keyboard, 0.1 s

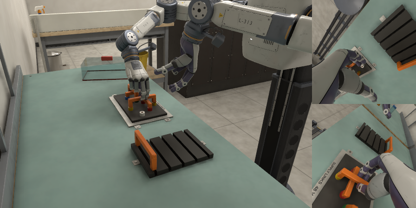R -57 402 885, 2 100 -4, 40 -4 -92, 11, tips 15 33 124, 25 59 126, 6 60 126, -10 43 56, -22 42 51. L 29 266 702, -80 60 -9, -50 -74 -45, 78, tips 15 -1 126, 24 -92 125, 6 -95 125, -10 -40 66, -21 -39 60. Base. Camera 470, 0 44 90, 100 1 0

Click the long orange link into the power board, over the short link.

R> d1 r8 z15 thumb 0 -6 0 index 0 7 0 middle 0 7 0 ring 0 -1 2 little 0 -1 1 L> a4 f5 s7 i2 q9 x13 index 0 4 0 middle 0 3 0
